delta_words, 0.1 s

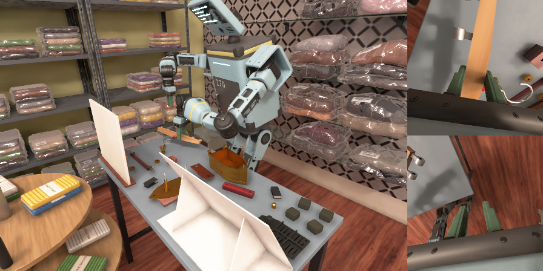R -225 414 1437, 0 100 -1, -51 1 86, 30. L -141 526 1184, -15 99 -1, -45 -8 -89, 35. Base. Camera 609, -1 40 91, 100 3 0

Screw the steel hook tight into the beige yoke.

L right 4 down 30 away 2 ccw 5 tipright 5 close 34
